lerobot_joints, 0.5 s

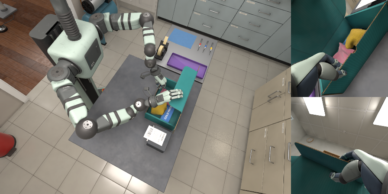R joints 89 45 69 100 -47 25 -92, 649 -98 278, 80 54 -26, 34 -5 94, 31, tips 13 18 104, 17 61 105, 4 63 104, -10 62 101. L joints 99 22 83 98 65 25 -34, 545 30 76, 0 0 -100, -96 28 0, 0, tips 14 -33 105, 19 -44 106, 3 -44 104, -10 -41 102. Torso joints 714. Base. Camera 562 -491 929, -9 44 -89, 95 30 5
{"right_j1.pos": 89.2, "right_j2.pos": 45.0, "right_j3.pos": 68.7, "right_j4.pos": 99.7, "right_j5.pos": -47.4, "right_j6.pos": 24.8, "right_j7.pos": -91.6, "right_grip.pos": 38, "right_thumb_x.pos": 13.1, "right_thumb_y.pos": 18.4, "right_thumb_z.pos": 104.4, "right_index_x.pos": 17.4, "right_index_y.pos": 60.6, "right_index_z.pos": 105.4, "right_middle_x.pos": 3.6, "right_middle_y.pos": 63.0, "right_middle_z.pos": 103.9, "right_ring_x.pos": -10.0, "right_ring_y.pos": 62.4, "right_ring_z.pos": 101.0, "left_j1.pos": 98.8, "left_j2.pos": 22.2, "left_j3.pos": 82.8, "left_j4.pos": 98.2, "left_j5.pos": 65.3, "left_j6.pos": 24.5, "left_j7.pos": -33.5, "left_grip.pos": 0, "left_thumb_x.pos": 13.6, "left_thumb_y.pos": -33.3, "left_thumb_z.pos": 104.9, "left_index_x.pos": 18.9, "left_index_y.pos": -44.2, "left_index_z.pos": 106.0, "left_middle_x.pos": 3.2, "left_middle_y.pos": -43.6, "left_middle_z.pos": 104.4, "left_ring_x.pos": -10.0, "left_ring_y.pos": -40.9, "left_ring_z.pos": 102.3, "t1.pos": 714.3, "forward.pos": 0.0, "left.pos": 0.0, "turn_left.pos": 0.0}

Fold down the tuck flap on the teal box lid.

{"right_j1.pos": 98.9, "right_j2.pos": 58.3, "right_j3.pos": 69.3, "right_j4.pos": 120.6, "right_j5.pos": -30.3, "right_j6.pos": 36.6, "right_j7.pos": -80.0, "right_grip.pos": 45, "right_thumb_x.pos": 12.4, "right_thumb_y.pos": 15.8, "right_thumb_z.pos": 104.5, "right_index_x.pos": 17.4, "right_index_y.pos": 63.3, "right_index_z.pos": 105.4, "right_middle_x.pos": 3.5, "right_middle_y.pos": 63.4, "right_middle_z.pos": 104.8, "right_ring_x.pos": -10.5, "right_ring_y.pos": 63.5, "right_ring_z.pos": 101.8, "left_j1.pos": 98.8, "left_j2.pos": 22.1, "left_j3.pos": 82.8, "left_j4.pos": 98.1, "left_j5.pos": 65.2, "left_j6.pos": 24.6, "left_j7.pos": -33.5, "left_grip.pos": 0, "left_thumb_x.pos": 13.5, "left_thumb_y.pos": -32.2, "left_thumb_z.pos": 104.9, "left_index_x.pos": 19.5, "left_index_y.pos": -45.0, "left_index_z.pos": 106.1, "left_middle_x.pos": 3.2, "left_middle_y.pos": -44.7, "left_middle_z.pos": 104.4, "left_ring_x.pos": -9.8, "left_ring_y.pos": -41.7, "left_ring_z.pos": 102.3, "t1.pos": 714.2, "forward.pos": -0.1, "left.pos": -0.1, "turn_left.pos": 0.0}
